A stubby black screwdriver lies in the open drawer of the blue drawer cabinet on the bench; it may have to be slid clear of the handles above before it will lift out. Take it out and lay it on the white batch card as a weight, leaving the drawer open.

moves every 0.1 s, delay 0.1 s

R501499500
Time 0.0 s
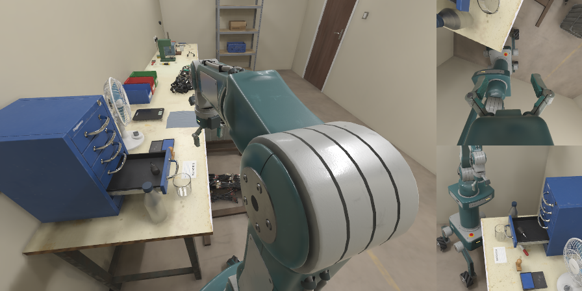C540 R494586353501600499582500557070

R499500500
R495503502
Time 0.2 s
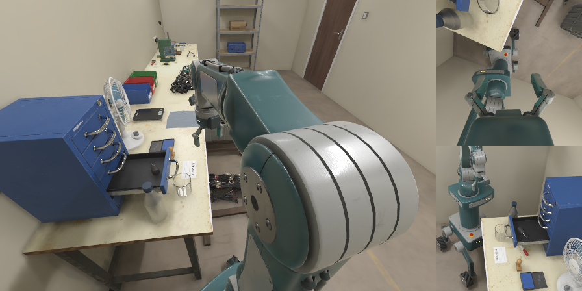C540 R493587354501600499582500557070

R488508505
R482513508500500500495
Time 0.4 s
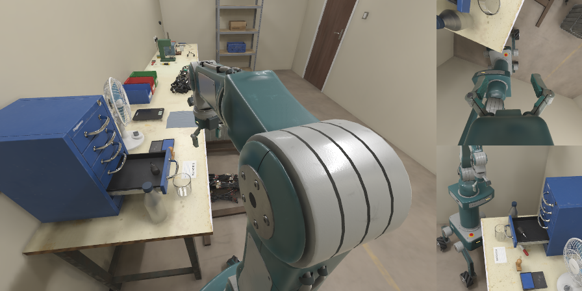C540 R492588354501600499582500557070

R474519510
R468524513
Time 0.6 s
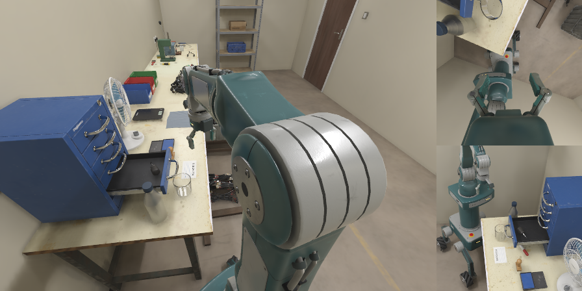C540 R487592356501600499582500557065

R464526515
R463527515500500501495
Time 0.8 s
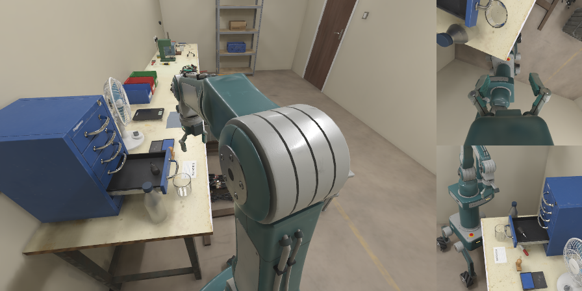C540 R479597360501600499582499557065

R463528515
R462528515501500501500
